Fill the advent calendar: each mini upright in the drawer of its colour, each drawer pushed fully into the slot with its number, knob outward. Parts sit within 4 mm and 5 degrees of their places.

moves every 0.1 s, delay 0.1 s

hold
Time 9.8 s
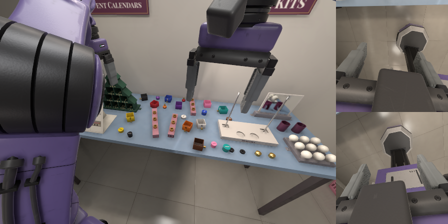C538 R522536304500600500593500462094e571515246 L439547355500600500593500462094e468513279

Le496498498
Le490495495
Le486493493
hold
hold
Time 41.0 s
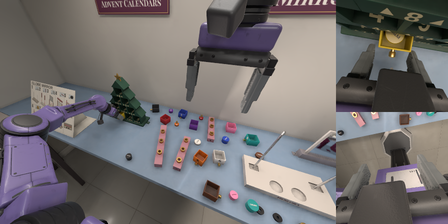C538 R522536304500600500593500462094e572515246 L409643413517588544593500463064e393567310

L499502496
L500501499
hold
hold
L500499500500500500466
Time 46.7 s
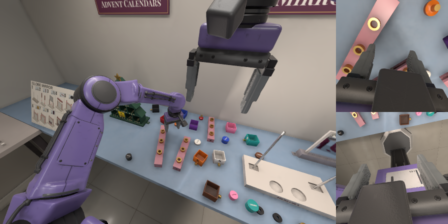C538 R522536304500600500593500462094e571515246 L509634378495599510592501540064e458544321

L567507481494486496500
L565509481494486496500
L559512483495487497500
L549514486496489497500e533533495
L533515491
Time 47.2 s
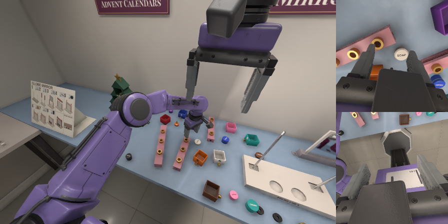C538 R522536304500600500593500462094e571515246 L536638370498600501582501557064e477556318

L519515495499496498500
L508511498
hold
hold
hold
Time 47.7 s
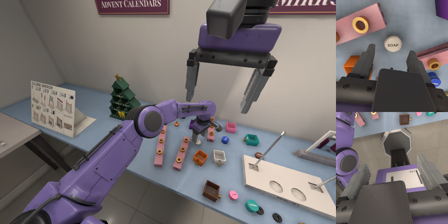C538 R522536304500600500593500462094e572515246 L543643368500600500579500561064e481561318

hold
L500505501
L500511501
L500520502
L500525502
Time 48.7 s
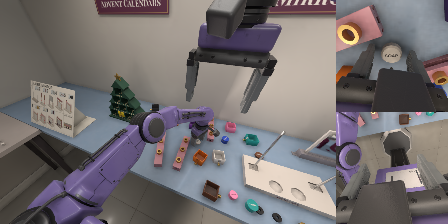C538 R522536304500600500593500462094e572515246 L543653369500600500579500561064e482568318

L500500500
hold
hold
L500500500500500500471
hold
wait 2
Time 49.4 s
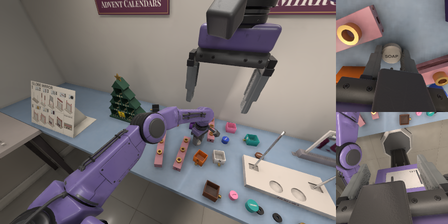C538 R522536304500600500593500462094e572515246 L543653369500600500579500561038e482568318

R502502500 L500497500
R506506499 L500491500
R514514497 L500478500
R524523495 L500463500
R534532494 L500448500
R542540492 L500438499
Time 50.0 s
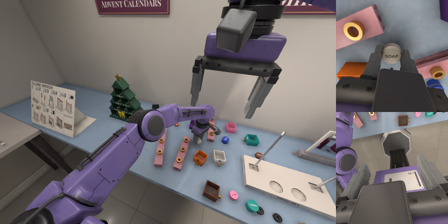C538 R527541303500600500593500462094e581518245 L543645369500600500579500561038e481562318

R546544491 L501434499e492472495
R548546491 L500436499
R548547491 L500446500
R548547491 L499460500
R548548491 L500475500
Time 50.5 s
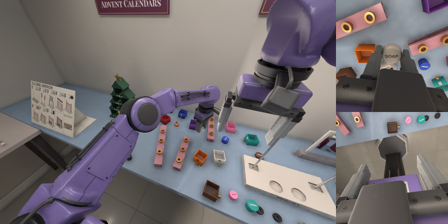C538 R546559300500600500593500462094e602528239 L543619369500600500579500561038e479552316

R548547491
R548547491 L500495500
R548547491
R548547491
R548547491
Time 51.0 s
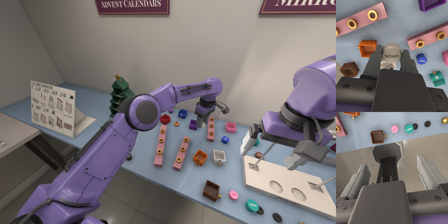C538 R566579296500600500593500462094e617540228 L543615369500600500579500561038e479551315

R548547491
R548547491
R548547491
R548547491
R546545491
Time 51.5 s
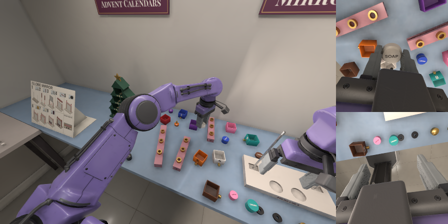C538 R587599293499600500593500462094e625553217 L543615369500600500579500561038e479551315

R542542492
R535534494
R526525495
R516515497
hold
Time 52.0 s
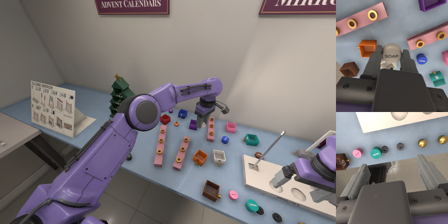C538 R602614290500600500593500462094e627561210 L542615369500600500579500561038e479551315

hold
hold
R500500500
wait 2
L505506495500506500500
L518521482500519501500e508511500
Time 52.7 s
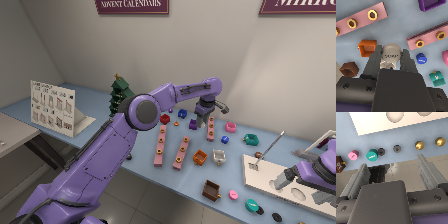C538 R603615290500600500593500462094e628562209 L543615369500600500580500560038e479551315

L535539464500536502500e517522498
L549552446500551502500e523530496
L555555436500557500500e526533494
L550546439500552498500e520528493
L535530454499537497500e514522496
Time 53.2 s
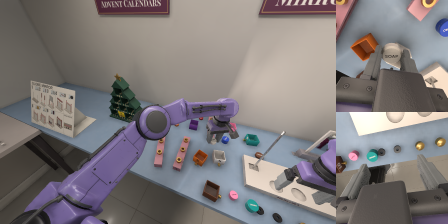C538 R603615290500600500593500462094e627562209 L560634349498600500600502500038e487562313

L519515475500520498500e507512497
Le502504498
hold
hold
L500499500499500500500
hold
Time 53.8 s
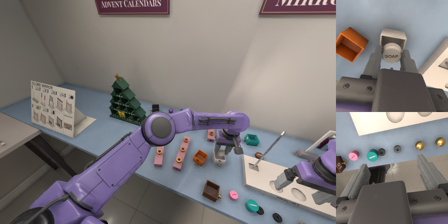C538 R603615290500600500593500462094e628562209 L566638342500600500598500482038e489565312

L499503499
L499509499
L499513499
L500514499
L500510499
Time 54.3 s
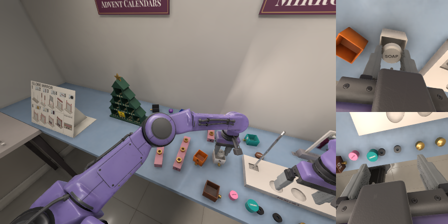C538 R603615290500600500593500462094e628562209 L565641342500600500598500482038e490566313

hold
hold
hold
L499500500500500499534
hold
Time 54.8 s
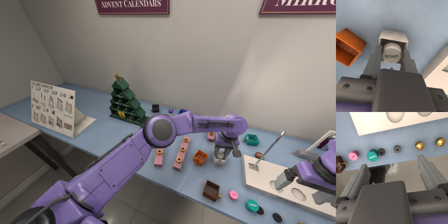C538 R603615290500600500593500462094e628562209 L565643342500600500598500482041e490567313

L500500500500500500500
hold
L500500500
hold
hold
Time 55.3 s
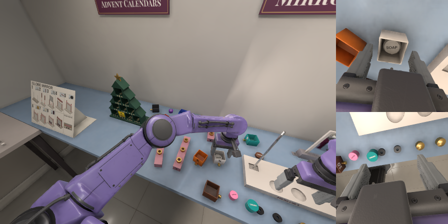C538 R603615290500600500593500462094e627562209 L565643342500600500598500482072e490567313

L497496500
L493492500
L485484499
L477479498
L470478496
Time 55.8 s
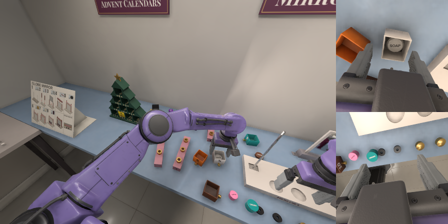C538 R603615290500600500593500462094e627562209 L561639342500600500598500482072e485561315

L466481494e464470513
L470486494
L478490495
hold
L495498499
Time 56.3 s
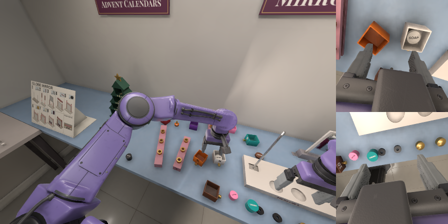C538 R603616290500600500593500462094e628562209 L551633340500600500598500482072e474552319

hold
hold
hold
L501500500501500500500
L505500500506499500500
L513500500516498500500e513492489
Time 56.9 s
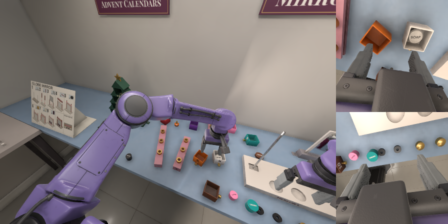C538 R603616290500600500593500462094e628562209 L551633340500600501598500482072e474551318

L522499499525498499500e520488482
L530497497532499497500e526486475
L533494495532501494500e526485473
L529495493527502492500e522488476
L520496494517502493500
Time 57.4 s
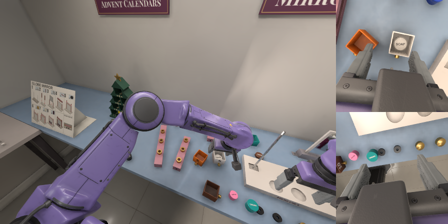C538 R603615290500600500593500462094e627562209 L562632339504592540599502484072e483546309

L510498497
L504499500503501498500
hold
L500500500
hold
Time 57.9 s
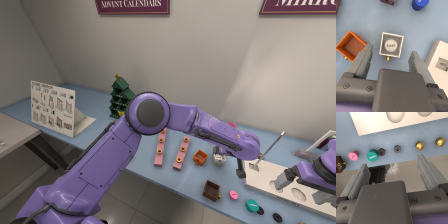C538 R603615290500600500593500462094e627562209 L565631338508588546598500483072e485545307

hold
L500504499
L500510499
L500521499500500501500
L500531500
L500536500e510520503
L499536500e507523507
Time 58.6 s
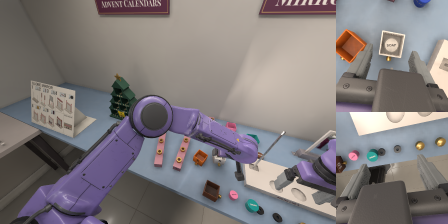C538 R603615290500600500593500462094e628562209 L565639338508588546598501483072e488549307

L499529500e503522509
L499521500e500517508
L500512500e499512506
L500505500e499505503
hold
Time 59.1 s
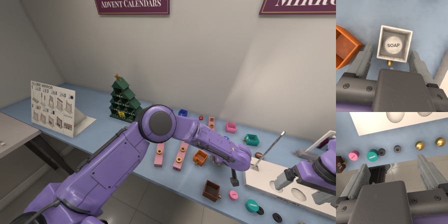C538 R603615290500600500593500462094e628562209 L564649338508588546598501483072e489556310

hold
L500500500500500500478
hold
hold
hold
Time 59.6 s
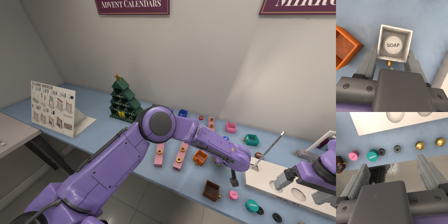C538 R603616290500600500593500462094e628562209 L565649338508588546598501483053e489556310

L500498500
L500492500
L499484500500500499500
L498474502500501499500
L494467506
L486462516500502500500e476479508
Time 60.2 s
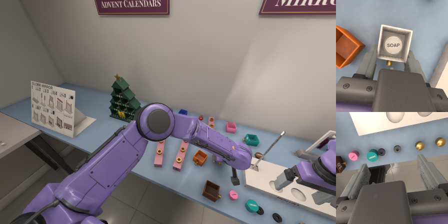C538 R603616290500600500593500462094e627562209 L564644338509588546598500482053e486552310

L477463525500502500500e468480513
L467469536500503500500e460484518
L460476542500503500500e456487519
L456482545500503500500e453491519
L453484545500503501500e452493517
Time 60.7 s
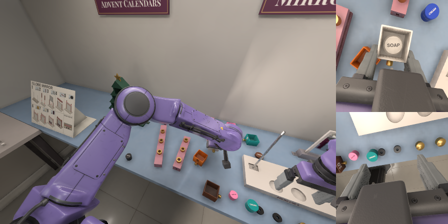C538 R603615290500600500593500462094e628562209 L553630351510588546598500479053e470544317

L451485544500503501500e451495515
L450484542500503500500e450496512
L448483540500503500500e449497509
L447483537500503500500e448498506
L444485534e447500504
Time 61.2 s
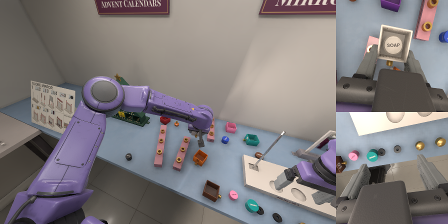C538 R603615290500600500593500462094e628562209 L532624368513588545597500474053e449543322

L442487530500502500500e446502501
L439491526500502500500e445504498
L438495523500503500500e444507495
L436499520e445510493
L436504517500502501500e445514490
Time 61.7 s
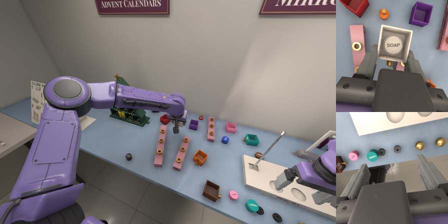C538 R603615290500600500593500462094e628562209 L508619380514588545595499470053e426545321

L435508513500502501500
L435512511500502501500
L435514508500502500500
L436517507500502500500e450526480
L436519506e453530478
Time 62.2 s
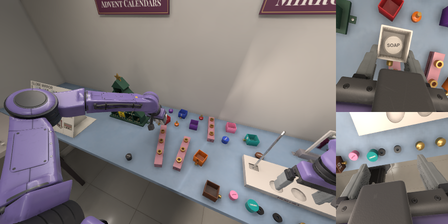C538 R603615290500600500593500462094e628562209 L481623385516588544594500467053e403553314

L437521506500501500500
L437523506500501501500
L438524506500502501500
L439525508
L443525510500502500500
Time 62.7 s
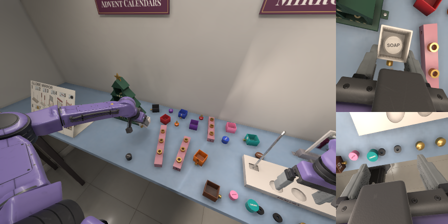C538 R603615290500600500593500462094e628562209 L454632388517588544594500465053e387566304

L450523513
L462518515
L476513516500501500500
L487508516
L496504516
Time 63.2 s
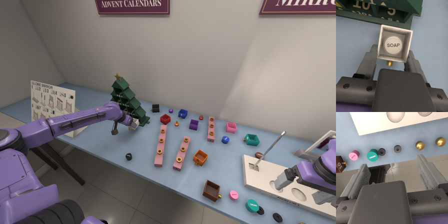C538 R603615290500600500593500462094e628562209 L437640394518588543593499463053e385570301

L501502513
L502500508
hold
hold
hold
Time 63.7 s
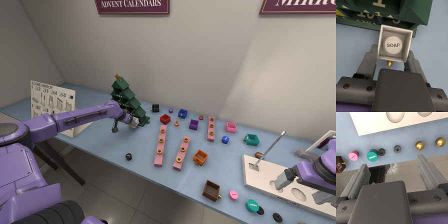C538 R603615290500600500593500462094e628562209 L437641398518588543593500462053e387568304

L501499501
L502499503
L503499504
L503499506
L503499507501500501500
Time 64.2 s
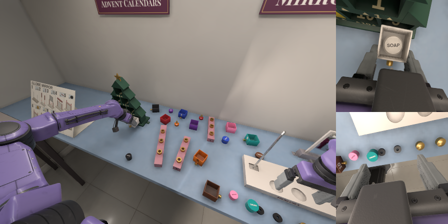C538 R603615290500600500593500462094e628562209 L438641399518588543593500463053e388567305

L503499507
L503500506
L503499507500500500500
L503499507
L503499507
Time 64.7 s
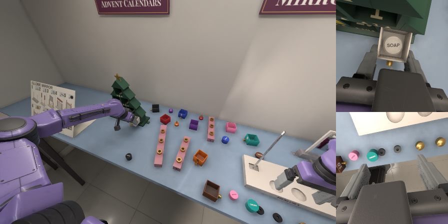C538 R603615290500600500593500462094e628562209 L439641402517588544593500463053e391566308

L503499507
L503499507
L503499507
L503499507
L503499507
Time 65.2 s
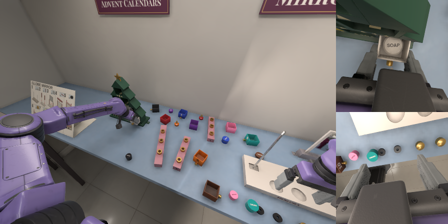C538 R603615290500600500593500462094e628562209 L440641405517588543593500463053e394565310

L503499507
L503499506
L502499504
hold
hold
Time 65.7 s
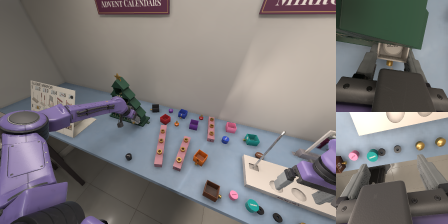C538 R603615290500600500593500462094e628562209 L441641407517588544593500463053e396564312

hold
L500500500500500500511
hold
L500500500
hold
L499500499
L497503493e491506493
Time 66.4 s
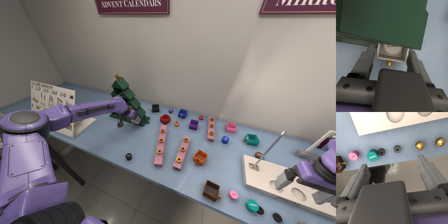C538 R603615290500600500593500462094e628562209 L441641407517588544593500463064e396564312

L494505486e485508488
L492507481e482509485
L491507480e483508485
L494505486e488504488
hold
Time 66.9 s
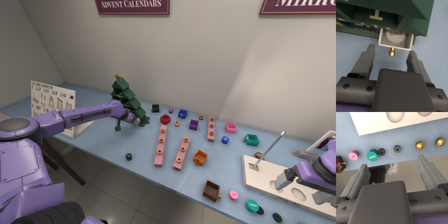C538 R603615290500600500593500462094e628562209 L438643401517588544593500463064e390568307

L500501498
hold
hold
L500500500500500500466
hold
